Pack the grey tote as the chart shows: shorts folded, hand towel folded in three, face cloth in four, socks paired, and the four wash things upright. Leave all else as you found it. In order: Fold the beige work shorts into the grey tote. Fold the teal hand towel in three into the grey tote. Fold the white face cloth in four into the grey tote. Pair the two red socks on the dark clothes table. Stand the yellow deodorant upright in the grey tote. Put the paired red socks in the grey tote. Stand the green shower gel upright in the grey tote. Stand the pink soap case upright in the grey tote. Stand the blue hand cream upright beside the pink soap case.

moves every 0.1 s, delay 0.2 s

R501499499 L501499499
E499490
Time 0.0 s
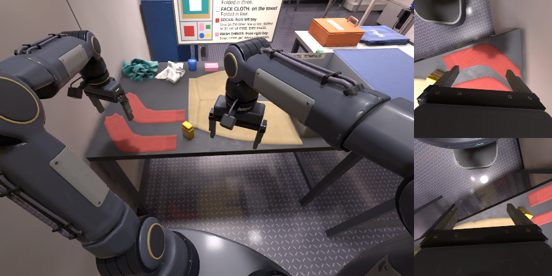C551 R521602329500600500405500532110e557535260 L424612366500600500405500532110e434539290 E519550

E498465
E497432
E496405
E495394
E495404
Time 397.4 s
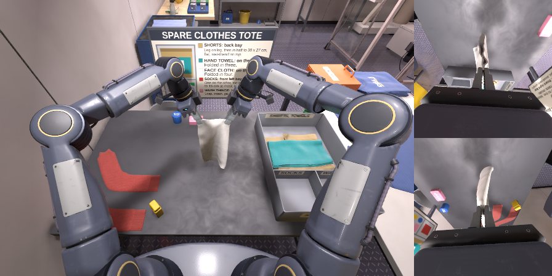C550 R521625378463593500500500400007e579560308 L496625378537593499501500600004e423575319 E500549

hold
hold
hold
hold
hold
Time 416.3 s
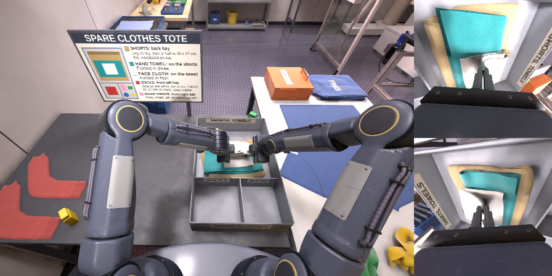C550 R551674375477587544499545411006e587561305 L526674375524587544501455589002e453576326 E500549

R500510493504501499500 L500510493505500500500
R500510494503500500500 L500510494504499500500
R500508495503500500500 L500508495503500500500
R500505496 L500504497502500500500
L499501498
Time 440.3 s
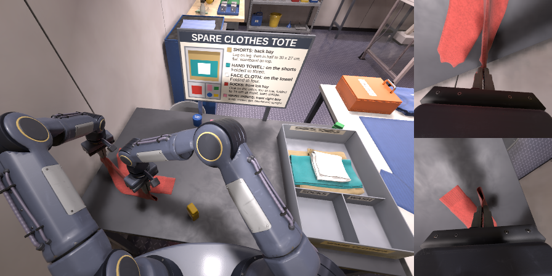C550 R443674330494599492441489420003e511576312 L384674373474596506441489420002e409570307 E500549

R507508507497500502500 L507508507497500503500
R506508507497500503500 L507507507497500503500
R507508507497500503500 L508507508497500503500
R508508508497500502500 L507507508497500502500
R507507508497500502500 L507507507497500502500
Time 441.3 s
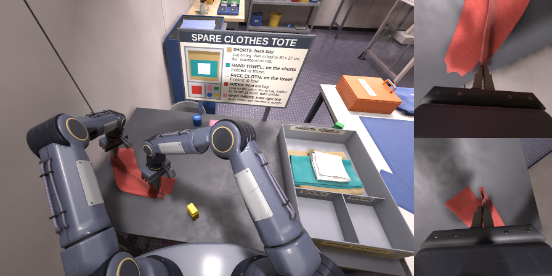C550 R449684339485597479442475422003e519586322 L390683382466594494443475422002e417583320 E500549

R507507506497500502500 L507506507497500502500
R507507507 L507507507
R507507508499500501500 L506507507499500501500
R506507506499500501500 L506506507499500502500
R506507506499500501500 L507506506
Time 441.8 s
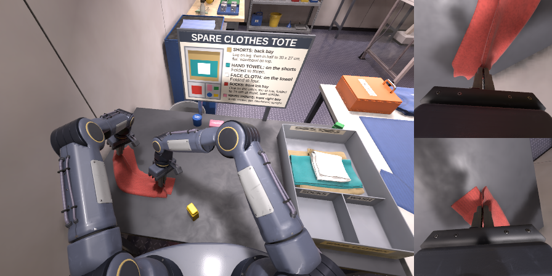C550 R453688343482595475444469424003e523591326 L393687386463592490444469423002e421591325 E500549

R506506507499500501500 L507506506499500501500
R506506506499500501500 L506506506499500501500
R505504504 L504504503
hold
L501498499
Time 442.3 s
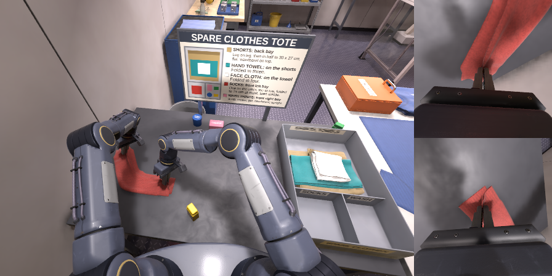C550 R456692347480594473444467424003e525596328 L396691390461591488444466424002e425598329 E500549

hold
hold
hold
R502499500 L502499501
R504499502 L504498503
R505499504 L505498503
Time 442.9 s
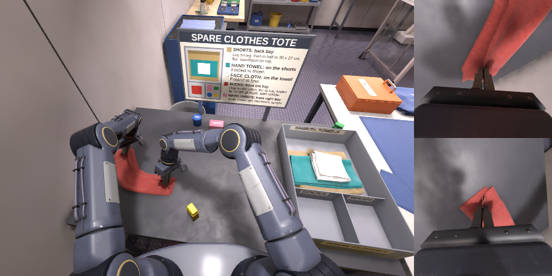C550 R456692348480594473444466424003e525596328 L397692390461591488444466424002e426599329 E500549

R506498504 L505498503
R505499503 L505499503
R505499503 L505499503
R505499503 L505498503
R505498504 L505498503
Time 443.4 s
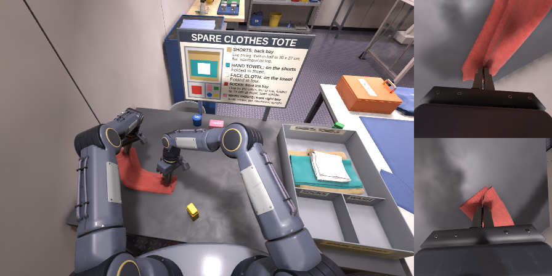C550 R458692350480594473444466424003e526597329 L399692392461591488444466424002e427601330 E500549

hold
L502499499
hold
hold
R499495496501500500500 L499494496501500499500
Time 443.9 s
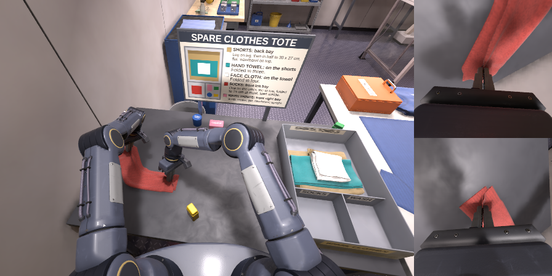C550 R459692352480594473444466424003e527597329 L400692394461591488444466424002e428602331 E500549

R497490493502500499500 L496489493502500498500
R495487491503500498500 L495486491503500498500
R495487491503500497500 L495487491503500498500
R496488492503500497500 L496488491503500498500
R496489492503500498500 L496489491503500497500
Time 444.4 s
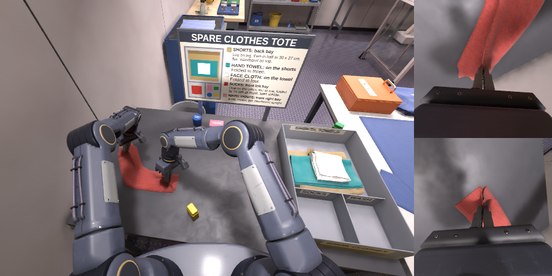C550 R457688349482595476443470423003e526593328 L399688392463593491443470423002e426596329 E500549

R495489491503500498500 L495489491503500498500
R495489491503500498500 L494489491503500498500
R495490491503500498500 L495489491502500498500
R495491490502500498500 L495490490502500498500
R494491491502500499500 L494491490503500498500e489489490
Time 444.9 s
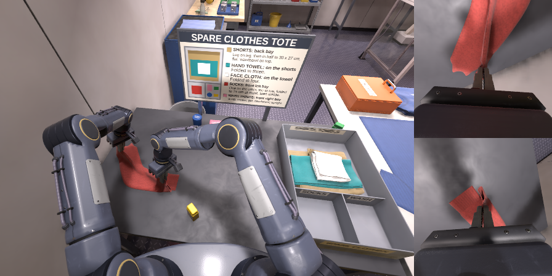C550 R455682345487597481442477422003e522586324 L395682387467594496442477422002e421586323 E500549

R494491490503500499500 L494491490503500498500e489489489
R495491490503500498500 L495490491503500498500e491490490
R495491491503500498500 L495490490e492490489
R495490491503500498500 L495490491502500498500
R495490491503500498500 L495489491503500498500
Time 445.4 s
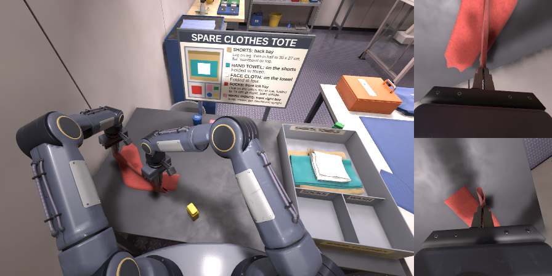C550 R451678340490599486441483421003e519580320 L392678383471596501442483421002e415578317 E500549

R495489491503500498500 L495488491504500498500
R495487491503500497500 L496487491504500498500
R495485491504500497500 L495486491503500497500
R495485491504500497500 L495485491503500497500
R495486491504500497500 L495485491504500497500
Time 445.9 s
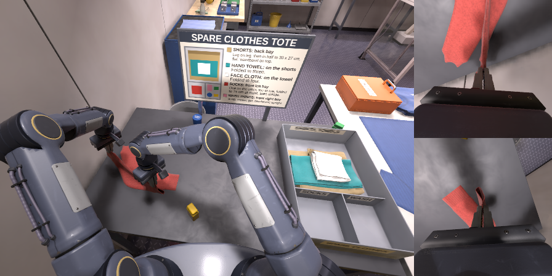C550 R448672336494599492441490420003e515575314 L389672378475596507441490420002e411572310 E500549

R496487492504500497500 L496486492504500497500
R498489494504500497500 L497489494504500497500
R499492496503500498500 L498491496504500498500
R500495499502500499500 L500494498
R501497500 L501496500501500499500
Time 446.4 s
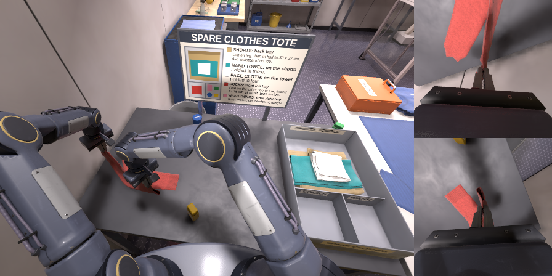C549 R446666333500600499440499420003e511570308 L386666375480597513441499420002e408566303 E500549

R501498501 L502498501
R502498500
R502500500 L502500500
R502502500 L501501500
R501504500 L501504500
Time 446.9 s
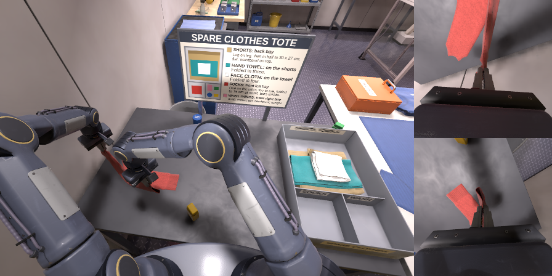C550 R446665333500600500440500420003e510570307 L386665375481597515441501420002e407565301 E500549

R501506499 L501506499
R501508499 L501508499
R501509499 L501508499
R501506499 L501505499
R501502499
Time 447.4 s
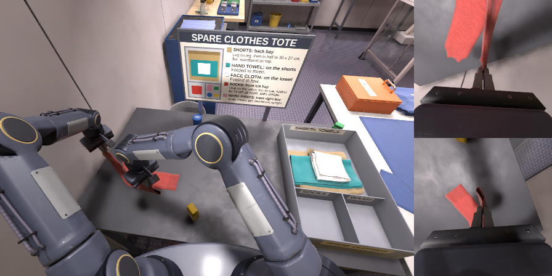C550 R446668333500600500440500420003e510571308 L387668376481597515440500420002e407566302 E500549

L501499499
hold
hold
R503501501499500501500 L502501501499500501500
R504503503 L504503503498500502500
R505505505498500502500 L506504505498500502500
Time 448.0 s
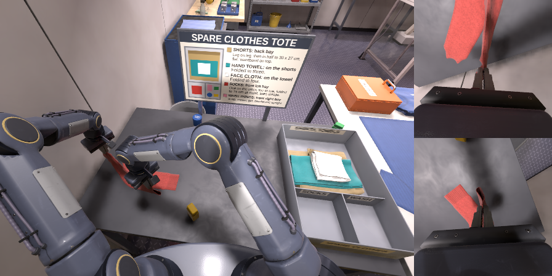C550 R446670333500600500440500420003e509572308 L387669376481597514441500420002e407567303 E500549

R505505505498500502500 L506504505498500502500
R506505505497500502500 L505504505498500502500
R506505505497500502500 L506505505498500502500
R506506506498500502500 L506506506498500502500
R506507506498500502500 L506507506497500502500
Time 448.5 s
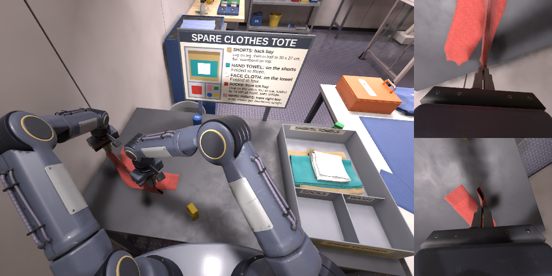C550 R448673336497600495440494420003e512574312 L389672379478597510441495420002e410570308 E500549

R507508507498500502500 L507507507498500502500
R507508507498500502500 L507507507498500502500
R507508507498500502500 L507508507498500502500
R507509507498500501500 L507509507498500502500
R507509507498500501500 L507508507498500502500
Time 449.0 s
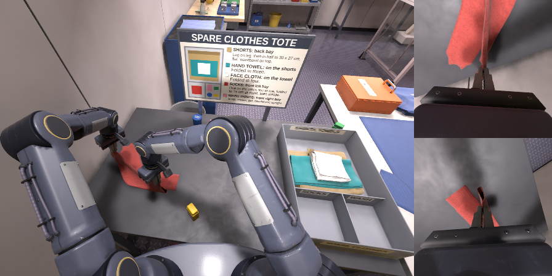C550 R451677340493599491441489420003e515577316 L392677383474596506441489420002e413575314 E500549

R507508507498500502500 L506507507498500502500
R507507507498500502500 L507507507498500502500
R507508507498500502500 L507507507498500501500
R507508507498500502500 L507508506498500501500
R506507506498500501500 L507507507498500502500
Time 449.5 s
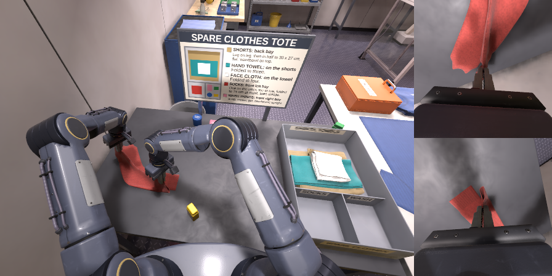C550 R454682344490599487441484421003e519582320 L395681387471596502441484421002e417581320 E500549

R507507507498500501500 L507506507
R507507507 L506506507499500501500
R507507506499500502500 L506507506498500502500
R506507506498500502500 L506507506498500502500
R506507507 L506507506
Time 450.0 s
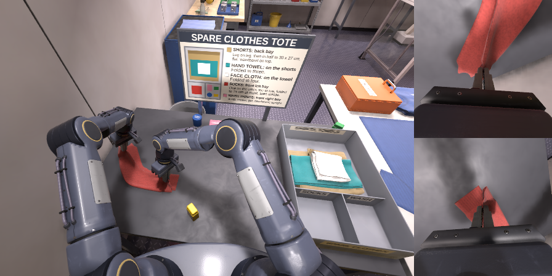C550 R457686349488598484442480421003e521587324 L398686391469595498442480421002e421588324 E500549

R506507506499500501500 L506507506499500501500
R506506506499500501500 L506506506499500501500
R506506507499500501500 L507506506499500501500
R506506506499500501500 L506506506499500501500
R506506505499500501500 L506505506499500501500
